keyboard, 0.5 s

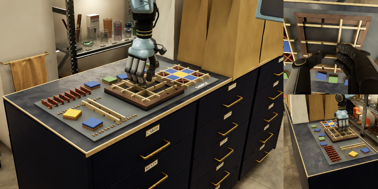R 21 498 1213, 2 100 3, -68 4 -73, 31, tips 0 -28 176, 30 26 178, 0 26 178, -30 26 178. Base. Camera 574, 1 42 91, 100 -2 0

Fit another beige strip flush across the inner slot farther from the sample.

> a1 f13
